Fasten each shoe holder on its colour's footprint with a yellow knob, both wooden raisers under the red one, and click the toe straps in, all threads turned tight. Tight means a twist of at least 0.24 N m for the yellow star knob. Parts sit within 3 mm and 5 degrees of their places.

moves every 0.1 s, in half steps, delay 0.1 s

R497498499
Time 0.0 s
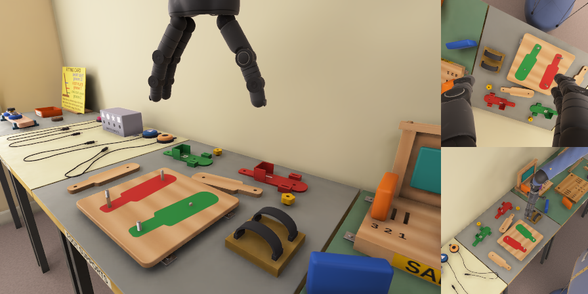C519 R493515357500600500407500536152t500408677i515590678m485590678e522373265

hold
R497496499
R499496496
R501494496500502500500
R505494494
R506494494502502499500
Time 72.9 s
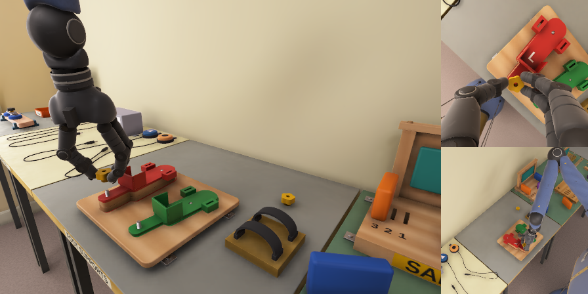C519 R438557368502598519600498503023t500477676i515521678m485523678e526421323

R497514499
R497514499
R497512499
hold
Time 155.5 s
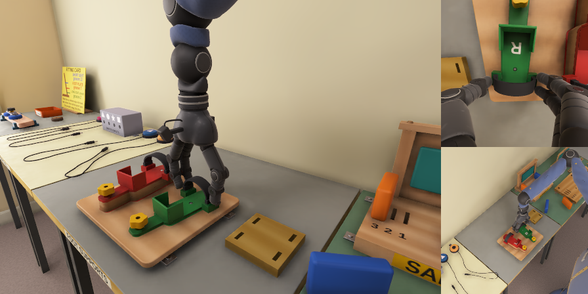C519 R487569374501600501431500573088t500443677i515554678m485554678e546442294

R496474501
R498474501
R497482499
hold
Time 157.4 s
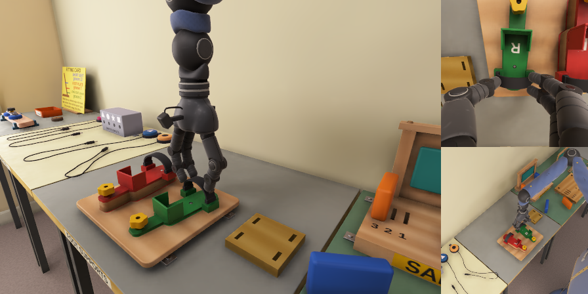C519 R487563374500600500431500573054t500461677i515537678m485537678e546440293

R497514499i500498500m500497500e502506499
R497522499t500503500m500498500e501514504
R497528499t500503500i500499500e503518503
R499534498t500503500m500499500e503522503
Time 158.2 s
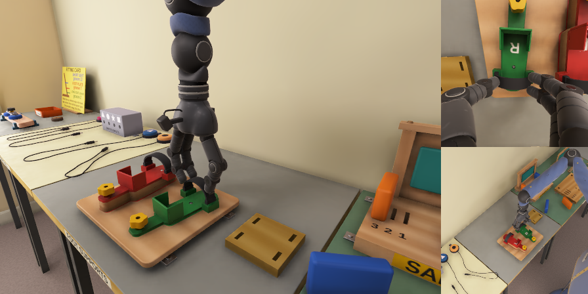C519 R487564374500600501431500573056t500458675i515536677m485536677e546440293

hold
hold
R501522496t500504500i500498500m500498500
R499508496t500499500i500499500m500499500
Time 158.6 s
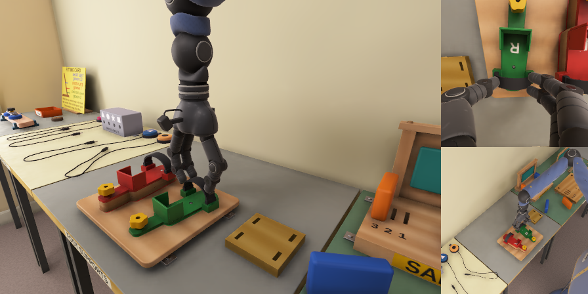C519 R487564374500600501431499573055t500459675i515537677m485537677e546440293

R499504498t500498500i500501500m500501500
R499500498500500500500t500496500i500503500m500503500
Rt500495500i500504500m500504500
R497504497t500490501i500511501m500511501
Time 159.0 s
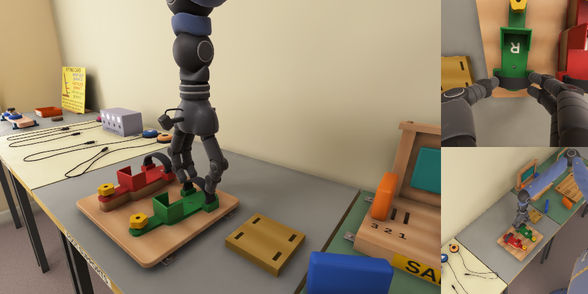C519 R487564374499600500431500573061t500456675i515539676m485539677e546441292

R497506497t500484501i500519501m500515501
R497508497t500490501i500518501e499502503
R497510499t500496500i500508500
R497510499t500501500i500501500m500503500
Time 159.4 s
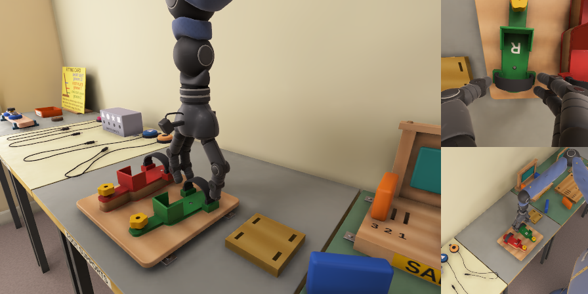C519 R487567374500600500431500573090t500443676i515557678m485553678e546441293

R497508499i500498500
R497506499
hold
hold
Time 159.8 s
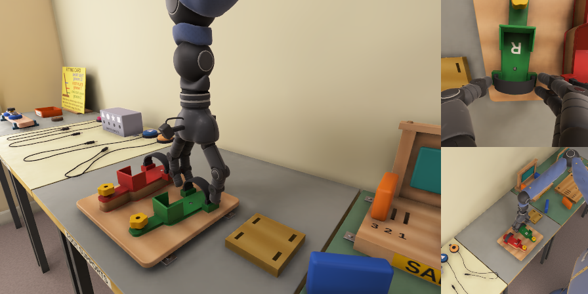C519 R487568374500600500431500573088t500444676i515555678m485554678e546442293

hold
Rt500506500i500495500m500495500
hold
Rt500506500i500495500m500495500
Rt500500501i500495500m500499500
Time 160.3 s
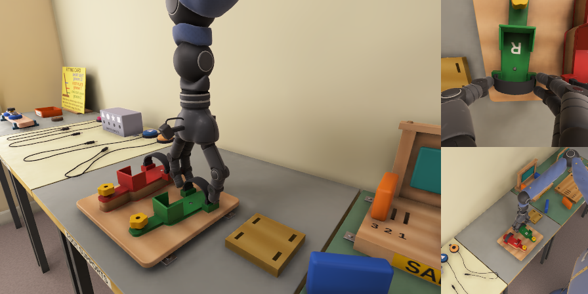C519 R487568374500600500431500573081t500448676i515551678m485551678e546442293

Ri500495500
Rt500506500i500496500m500496500
Rt500507499i500497500
R497496499
R496494501m500496500
R496494501t500506500i500496500
hold
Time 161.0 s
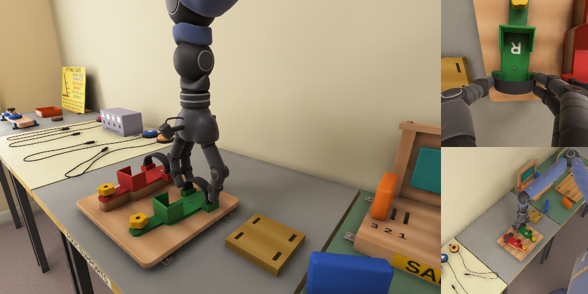C519 R487568374500600500431499573079t500448677i515549678m485549678e546442293

hold
Rt500503500i500499500m500498500
Rt500500499i500501500m500501500
Rt500499500i500502500m500502500
R497496499t500498500i500504500m500504500
Rt500496500i500505500m500505500
Rt500496500i500505500m500505500
hold
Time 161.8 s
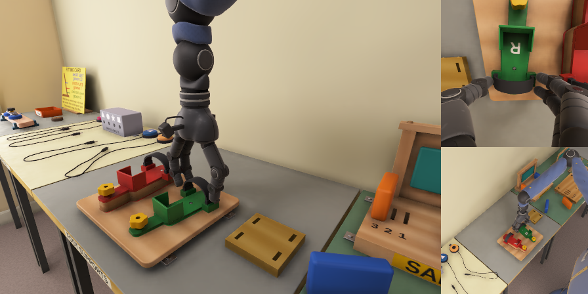C519 R487568374500600500431500573086t500444676i515553678m485553678e546442293

Rt500499500
R497492499
R497486499
R497472499
R497454499
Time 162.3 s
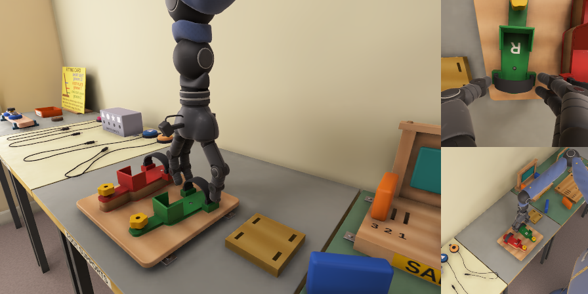C519 R487567374500600500431500573090t500443677i515555678m485555678e546441293

R497434499e498468486
R497418499
R498412501e493450485
R497414499e488434487
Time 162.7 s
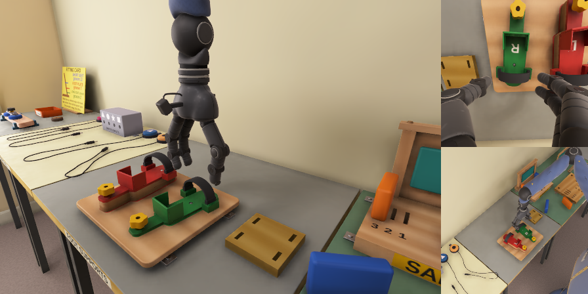C519 R487554374500600501431499573090t500443677i515555678m485555678e546435290

R498424501e486438490
R497440499
R497456499
R497472499
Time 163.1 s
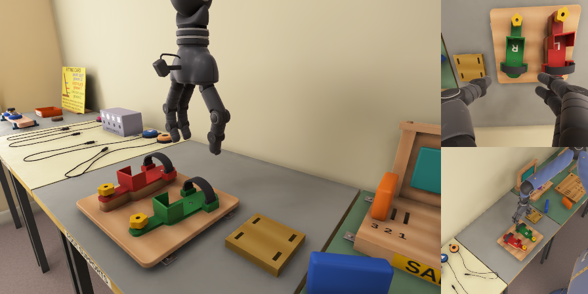C519 R487539374500600501431499573090t500443677i515555678m485555678e544423287

R498482501
hold
hold
hold
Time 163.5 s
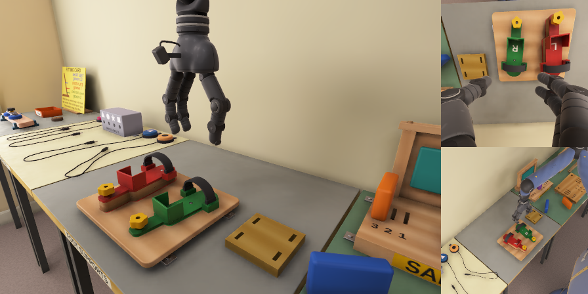C519 R487535374500600500431499573090t500443677i515555678m485555678e543421286

hold
hold
hold
hold
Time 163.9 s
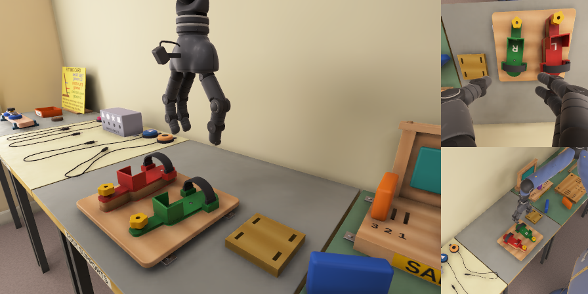C519 R487535374500600500431500573090t500443677i515555678m485555678e543421286

hold
hold
hold
hold
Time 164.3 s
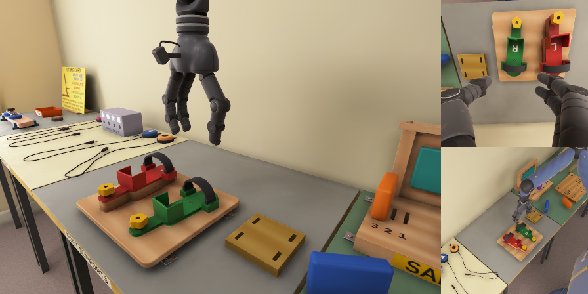C519 R487535374500600500431500573090t500443677i515555678m485555678e543421286

done
